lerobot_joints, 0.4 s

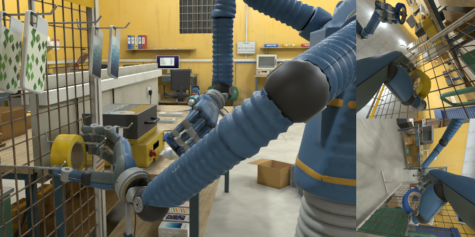R joints 122 -3 8 122 -57 62 -62, 590 8 179, 72 33 -61, -32 94 13, 101, tips 27 13 198, 37 141 199, 7 140 199, -22 133 194. L joints 65 59 73 82 -115 58 -72, 812 382 221, 98 -7 16, 11 96 -25, 127, tips 26 2 198, 37 -151 200, 7 -151 200, -22 -152 194. Torso joints 382. Camera 328 1395 503, 18 -97 -16, -98 -19 -1
{"right_j1.pos": 122.4, "right_j2.pos": -3.5, "right_j3.pos": 8.1, "right_j4.pos": 122.5, "right_j5.pos": -56.6, "right_j6.pos": 61.8, "right_j7.pos": -62.0, "right_grip.pos": 66, "right_thumb_x.pos": 26.7, "right_thumb_y.pos": 13.1, "right_thumb_z.pos": 197.9, "right_index_x.pos": 36.9, "right_index_y.pos": 140.7, "right_index_z.pos": 199.5, "right_middle_x.pos": 7.5, "right_middle_y.pos": 139.9, "right_middle_z.pos": 199.3, "right_ring_x.pos": -21.7, "right_ring_y.pos": 133.1, "right_ring_z.pos": 193.6, "left_j1.pos": 65.3, "left_j2.pos": 59.3, "left_j3.pos": 72.7, "left_j4.pos": 81.6, "left_j5.pos": -114.9, "left_j6.pos": 57.6, "left_j7.pos": -71.8, "left_grip.pos": 83, "left_thumb_x.pos": 26.5, "left_thumb_y.pos": 1.9, "left_thumb_z.pos": 197.9, "left_index_x.pos": 37.2, "left_index_y.pos": -151.2, "left_index_z.pos": 199.8, "left_middle_x.pos": 7.0, "left_middle_y.pos": -151.4, "left_middle_z.pos": 199.7, "left_ring_x.pos": -21.9, "left_ring_y.pos": -151.9, "left_ring_z.pos": 193.7, "t1.pos": 381.8}

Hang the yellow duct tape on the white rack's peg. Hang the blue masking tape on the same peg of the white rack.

{"right_j1.pos": 122.5, "right_j2.pos": -3.5, "right_j3.pos": 8.2, "right_j4.pos": 122.5, "right_j5.pos": -56.5, "right_j6.pos": 61.8, "right_j7.pos": -62.1, "right_grip.pos": 56, "right_thumb_x.pos": 27.8, "right_thumb_y.pos": 45.1, "right_thumb_z.pos": 195.0, "right_index_x.pos": 35.2, "right_index_y.pos": 119.6, "right_index_z.pos": 198.5, "right_middle_x.pos": 8.7, "right_middle_y.pos": 128.9, "right_middle_z.pos": 198.3, "right_ring_x.pos": -21.7, "right_ring_y.pos": 132.9, "right_ring_z.pos": 193.6, "left_j1.pos": 65.4, "left_j2.pos": 65.3, "left_j3.pos": 71.7, "left_j4.pos": 91.8, "left_j5.pos": -112.1, "left_j6.pos": 54.4, "left_j7.pos": -76.6, "left_grip.pos": 87, "left_thumb_x.pos": 26.5, "left_thumb_y.pos": 4.9, "left_thumb_z.pos": 197.9, "left_index_x.pos": 37.2, "left_index_y.pos": -154.0, "left_index_z.pos": 199.7, "left_middle_x.pos": 7.0, "left_middle_y.pos": -154.5, "left_middle_z.pos": 199.7, "left_ring_x.pos": -21.9, "left_ring_y.pos": -154.8, "left_ring_z.pos": 193.7, "t1.pos": 381.9}
